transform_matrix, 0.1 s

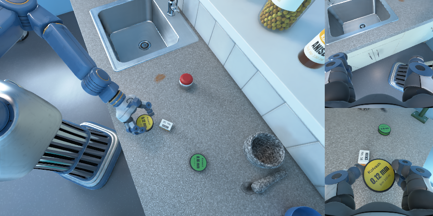R 225 -567 103, -16 -76 -63, -99 11 12, 56, tips 0 -41 116, 15 33 117, -16 43 118. L 437 96 193, 30 -68 -67, -91 -41 0, 115, tips 0 72 116, 15 -71 117, -15 -71 117. Camera 81 -710 674, 35 15 -92, 35 -94 -3
right matrix: 0.027 -0.986 -0.162 0.225 -0.637 0.108 -0.763 -0.567 0.770 0.123 -0.626 0.103; gripper: 0.056; thumb: 0.000 -0.041 0.116; index: 0.015 0.033 0.117; middle: -0.016 0.043 0.118
left matrix: 0.278 -0.911 0.304 0.437 -0.608 -0.412 -0.678 0.096 0.744 0.004 -0.669 0.193; gripper: 0.115; thumb: 0.000 0.072 0.116; index: 0.015 -0.071 0.117; middle: -0.015 -0.071 0.117

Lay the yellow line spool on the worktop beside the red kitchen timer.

right matrix: 0.063 -0.991 -0.118 0.278 -0.632 0.052 -0.773 -0.569 0.772 0.123 -0.623 0.102; gripper: 0.041; thumb: 0.000 -0.034 0.115; index: 0.015 0.034 0.117; middle: -0.014 0.033 0.117
